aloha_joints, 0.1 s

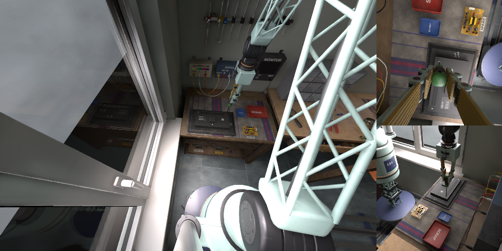R joints 3 38 116 0 27 86, 714 -37 243, 0 0 -100, -100 -1 0, 30. Torso joints 211. Camera 49 217 882, 54 5 -84, 9 -100 0
[0.055, 0.657, 2.016, 0.005, 0.467, 1.501, 0.17, 0.211]

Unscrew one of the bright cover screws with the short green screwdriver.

[0.055, 0.661, 2.013, 0.003, 0.467, 1.137, 0.00, 0.211]
